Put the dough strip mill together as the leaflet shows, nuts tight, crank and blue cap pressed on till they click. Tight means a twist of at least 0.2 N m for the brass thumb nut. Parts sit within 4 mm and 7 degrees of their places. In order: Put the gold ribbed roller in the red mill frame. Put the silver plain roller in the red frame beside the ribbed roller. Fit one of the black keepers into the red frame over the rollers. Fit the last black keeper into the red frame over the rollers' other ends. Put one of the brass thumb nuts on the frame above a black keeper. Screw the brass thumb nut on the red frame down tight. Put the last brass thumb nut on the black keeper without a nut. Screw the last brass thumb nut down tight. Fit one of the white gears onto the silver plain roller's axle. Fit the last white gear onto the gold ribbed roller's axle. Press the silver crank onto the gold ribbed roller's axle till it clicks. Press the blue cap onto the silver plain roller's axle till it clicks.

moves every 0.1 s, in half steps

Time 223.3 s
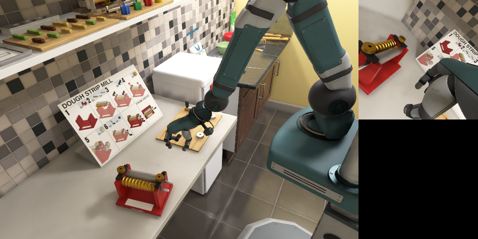C536 R487650413488599501403488519023t514521624i515573625m507543574e560521404

R552530618533498500500
R554530619534500498500
R556528620534500498500
R556526618537500497500
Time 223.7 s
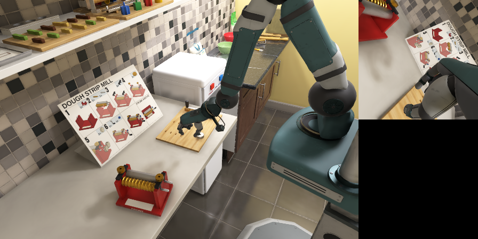C536 R498656438488596525402484514023t515521624i515573625m507543574e558525415

R559526617537500495500
R561524618541500492500
R561520618542500490500
R562520616543498487500
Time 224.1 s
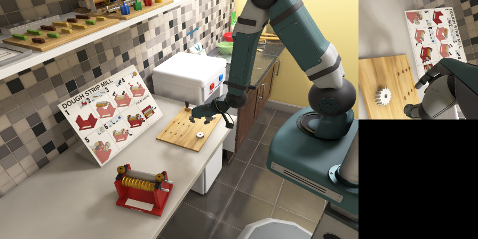C536 R509660460491587548402485510023t515521624i515573625m507543574e556530428

R564520615547498484500
R562522614548498482500
R555528597541498481500
R541536569529498485500
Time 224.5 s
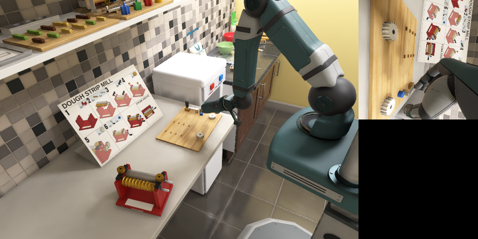C536 R523664487501565576400496504023t515521624i515573625m507543574e556540444

R526530540518500490500
R511516518
R505504504503500499500
hold
